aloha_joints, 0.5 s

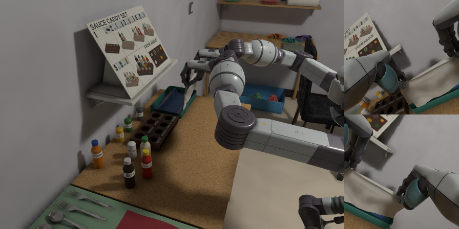R joints 125 66 -73 106 -133 56 -130, 884 -366 200, 47 0 -88, 88 0 47, 0, tips 21 39 152, 30 55 152, 6 54 151. L joints 133 11 -83 92 33 -86 79, 883 -177 206, 46 0 -89, -89 0 -46, 0, tips 21 -40 151, 31 -55 152, 7 -54 151. Torso joints 262. Base. Camera 525 982 768, 30 -79 -53, -94 -35 0
[2.329, 0.197, -1.453, 1.599, 0.577, -1.493, 1.381, 0.00, 0.021, -0.040, 0.151, 0.031, -0.055, 0.152, 0.007, -0.054, 0.151, 2.173, 1.154, -1.275, 1.854, -2.313, 0.969, -2.276, 0.00, 0.021, 0.039, 0.152, 0.030, 0.055, 0.152, 0.006, 0.054, 0.151, 0.262, 0.000, 0.000, 0.000]

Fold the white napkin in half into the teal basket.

[2.308, 0.187, -1.480, 1.534, 0.531, -1.422, 1.388, 0.00, 0.024, -0.059, 0.145, 0.029, -0.042, 0.145, 0.007, -0.051, 0.149, 2.152, 1.114, -1.304, 1.787, -2.366, 0.906, -2.253, 0.00, 0.024, 0.060, 0.145, 0.028, 0.043, 0.146, 0.007, 0.052, 0.150, 0.262, 0.000, 0.000, 0.000]
